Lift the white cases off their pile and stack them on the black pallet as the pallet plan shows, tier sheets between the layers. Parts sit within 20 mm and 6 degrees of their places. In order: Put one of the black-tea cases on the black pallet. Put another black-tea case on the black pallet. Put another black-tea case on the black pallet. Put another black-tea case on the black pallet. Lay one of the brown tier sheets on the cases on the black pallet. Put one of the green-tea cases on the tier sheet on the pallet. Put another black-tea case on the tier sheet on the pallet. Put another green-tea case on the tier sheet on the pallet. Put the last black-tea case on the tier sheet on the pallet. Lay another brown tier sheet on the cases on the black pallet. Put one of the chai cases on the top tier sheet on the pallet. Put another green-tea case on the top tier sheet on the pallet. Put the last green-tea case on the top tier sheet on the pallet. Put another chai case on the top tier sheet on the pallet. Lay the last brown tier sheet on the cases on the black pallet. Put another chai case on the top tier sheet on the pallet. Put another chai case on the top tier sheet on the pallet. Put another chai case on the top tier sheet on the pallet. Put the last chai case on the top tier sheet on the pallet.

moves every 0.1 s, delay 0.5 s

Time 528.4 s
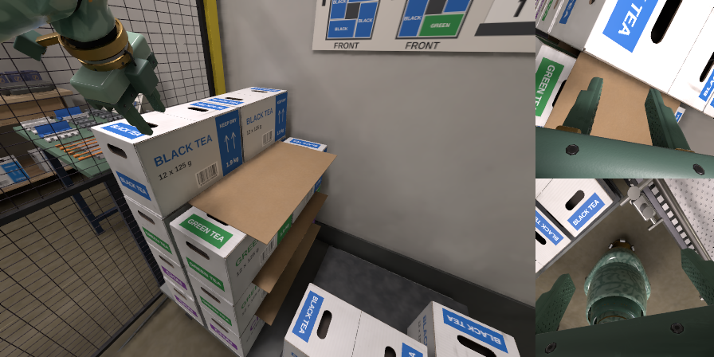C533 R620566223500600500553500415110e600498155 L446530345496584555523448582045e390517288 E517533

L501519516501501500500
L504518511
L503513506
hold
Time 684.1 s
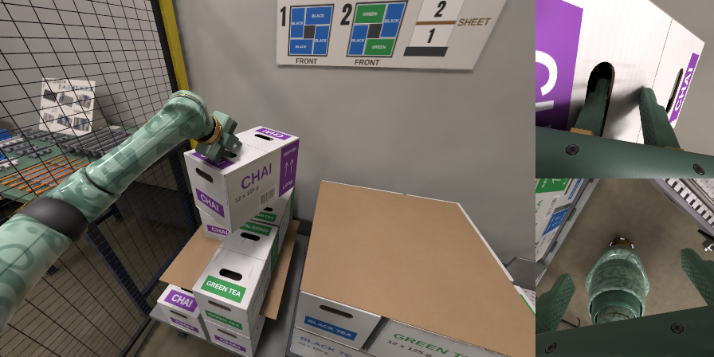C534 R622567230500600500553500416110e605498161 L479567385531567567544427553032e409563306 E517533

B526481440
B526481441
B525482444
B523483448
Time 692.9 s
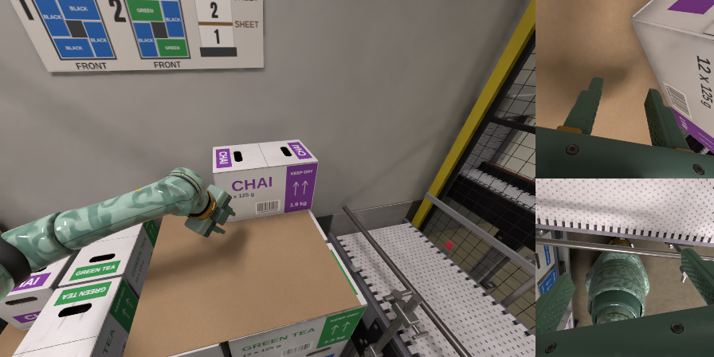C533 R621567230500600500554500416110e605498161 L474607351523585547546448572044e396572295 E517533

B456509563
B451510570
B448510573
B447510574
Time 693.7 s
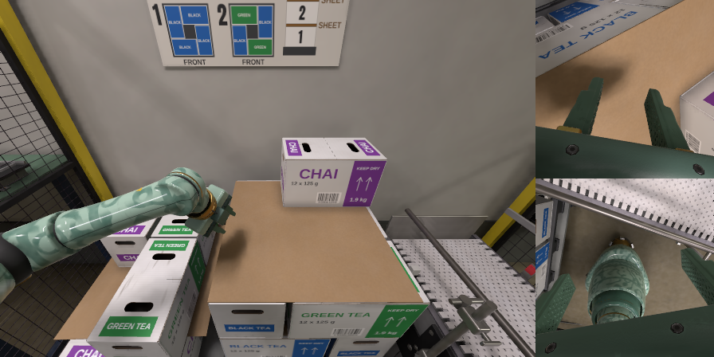C533 R621567230500600500554500416110e606498160 L474607351523585546546448572044e400572300 E517533

B479505529
B490502514
hold
hold
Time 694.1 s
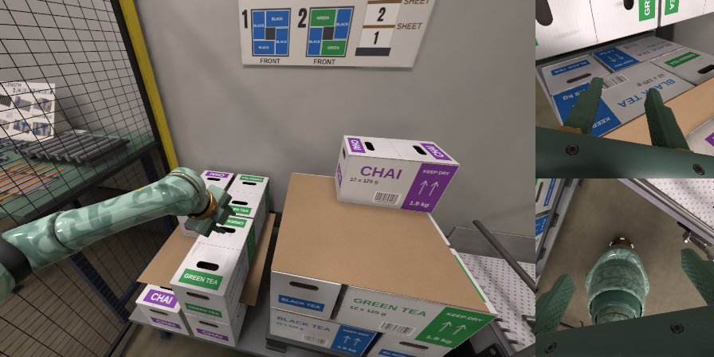C533 R622567230500600500553500416110e606498161 L474607351524585547546448572044e399572299 E517533

hold
hold
hold
hold
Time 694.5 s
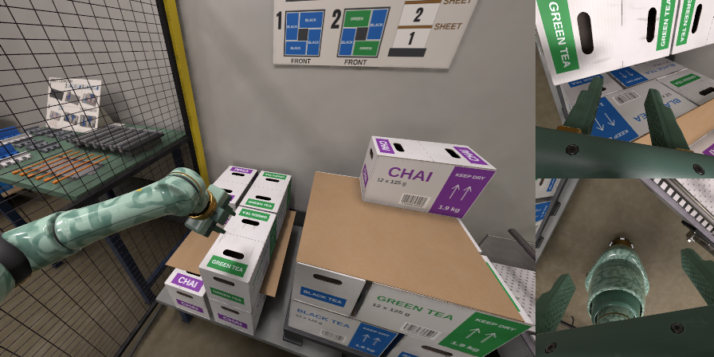C533 R622567230500600500553500415110e605499161 L474606351524585547546448572044e396572296 E517533

L498509500500497500500
L496521499499494499500
L494536500499491499500
L492547503499488499500
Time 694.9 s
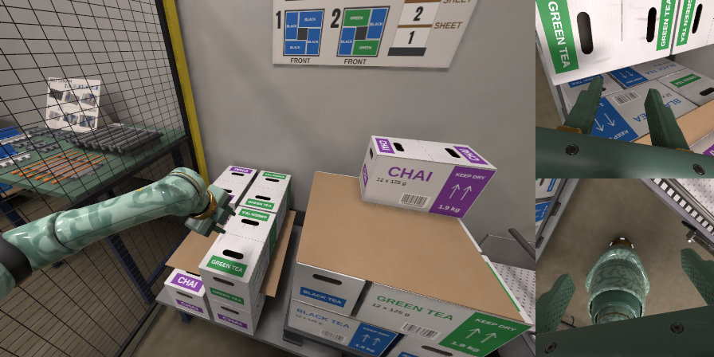C533 R622567230500600500553500416110e605498161 L474607351524585547546448572044e396572296 E517533

L492552506499488499500
L493551508499489499500
L497544511499492499500
L501535513500496499500
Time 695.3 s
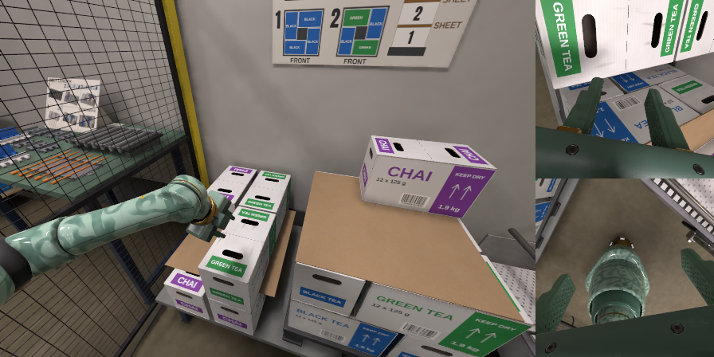C533 R621567230500600500553500416110e605498161 L473613351521586547542448575044e396574295 E517533

L503525512
L503517510
L502509506
hold
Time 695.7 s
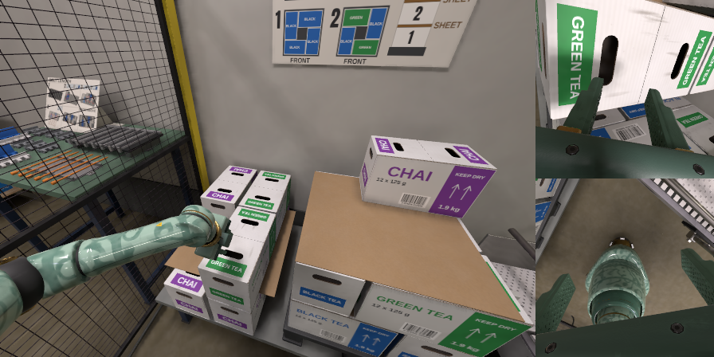C533 R621567230500600500554500416110e605498161 L470634354514586548528450582044e398582291 E517533

hold
hold
hold
hold
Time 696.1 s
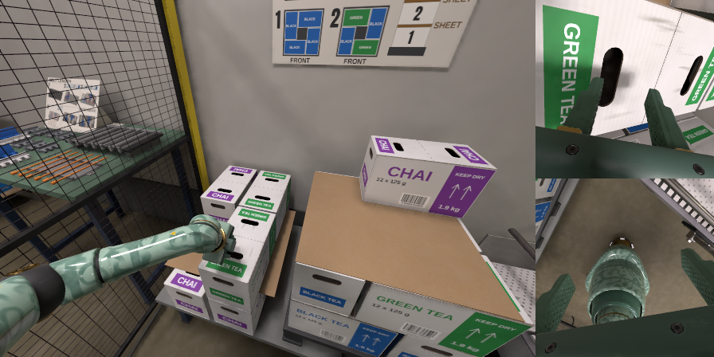C533 R621567230500600500554500416110e605498161 L471645358514586548526450582044e403587292 E517533

hold
hold
L503498502501500499500
L505496505502500498500
L504497504502501499500
L502498501
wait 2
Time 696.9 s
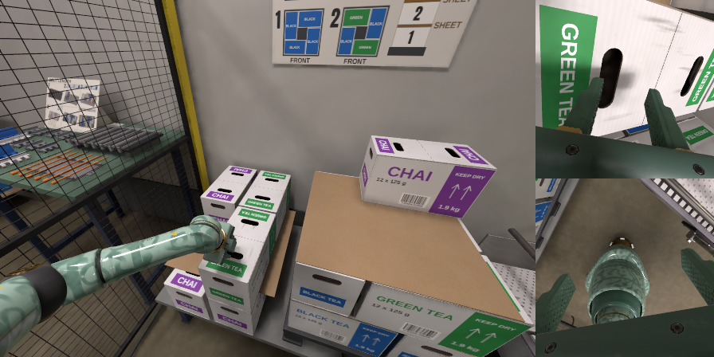C533 R621567230500600500554500416110e605498161 L471645359514586549526449582044e404588292 E517533

L501504503
L502509506
L502512506
L502511506
L502510506
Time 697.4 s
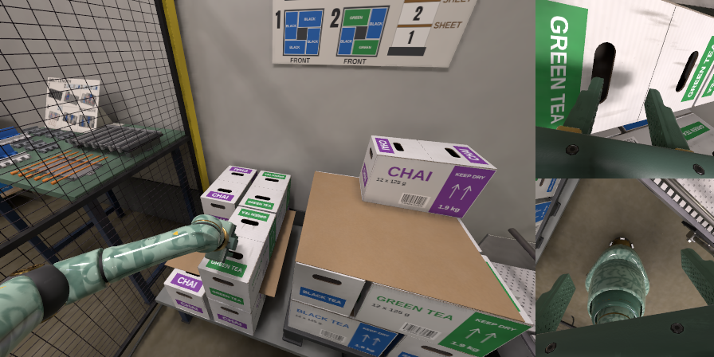C533 R621567230500600500554500416110e605498161 L473644360516585550526447581044e405588292 E517533

L502509508
L502508508
L503507508501500499500
L502508507504500498500
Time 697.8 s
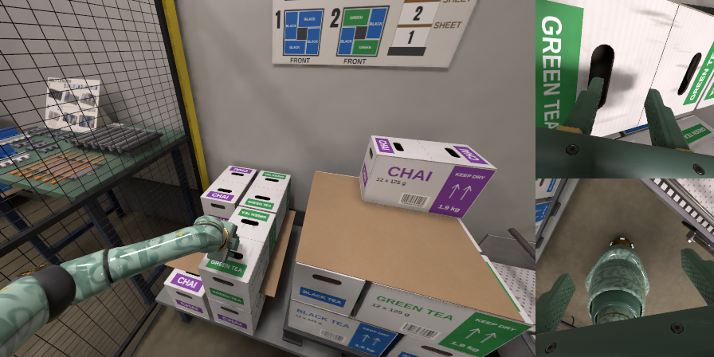C533 R621567230500600500554500416110e605498161 L473647362516585550526447581044e407589292 E517533

L502509506508500497500
L501506506512499497500
L501503504515499496496
L501500501515500495500
